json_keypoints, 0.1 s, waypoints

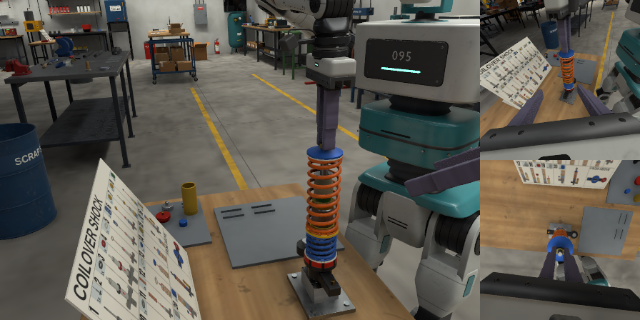R 428 28 1104, 0 0 -100, -45 -89 0, 18. L 450 256 1110, 8 -82 -57, -99 -10 0, 88. Base. Camera 984 512 1357, -54 -76 -37, -81 59 -4
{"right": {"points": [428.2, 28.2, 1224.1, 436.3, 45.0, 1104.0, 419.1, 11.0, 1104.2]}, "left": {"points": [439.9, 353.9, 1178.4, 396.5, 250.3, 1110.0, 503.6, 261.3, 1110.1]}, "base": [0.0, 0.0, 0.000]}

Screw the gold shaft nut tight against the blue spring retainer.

{"right": {"points": [428.5, 29.1, 1225.1, 437.5, 32.1, 1105.1, 418.9, 24.4, 1105.2]}, "left": {"points": [440.7, 354.1, 1177.8, 396.7, 250.9, 1109.3, 503.8, 261.2, 1109.3]}, "base": [-0.2, -0.1, 0.000]}
